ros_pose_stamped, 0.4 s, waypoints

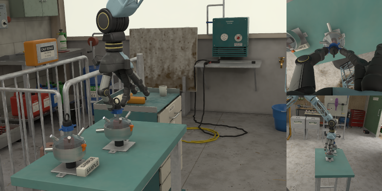R 696 -265 1003, 0 0 -100, -68 -73 0, 35, tips 0 -31 176, 30 125 157, 0 28 178, -30 124 157. Camera 648 967 1302, -3 -97 -22, -100 4 -4
pose: {position: {x: 0.6962, y: -0.2650, z: 1.0027}, orientation: {x: 0.931, y: -0.365, z: 0.001, w: 0.001}}
gripper: {position: 0.0350}
thumb: {thumb_x: 0.0000, thumb_y: -0.0305, thumb_z: 0.1759}
index: {index_x: 0.0303, index_y: 0.1247, index_z: 0.1569}
middle: {middle_x: 0.0000, middle_y: 0.0278, middle_z: 0.1778}
ring: {ring_x: -0.0303, ring_y: 0.1242, ring_z: 0.1574}

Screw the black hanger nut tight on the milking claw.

pose: {position: {x: 0.6970, y: -0.2658, z: 1.0042}, orientation: {x: 0.999, y: 0.043, z: 0.000, w: 0.001}}
gripper: {position: 0.0352}
thumb: {thumb_x: 0.0000, thumb_y: -0.0303, thumb_z: 0.1759}
index: {index_x: 0.0303, index_y: 0.1239, index_z: 0.1570}
middle: {middle_x: 0.0000, middle_y: 0.0279, middle_z: 0.1778}
ring: {ring_x: -0.0303, ring_y: 0.1245, ring_z: 0.1571}
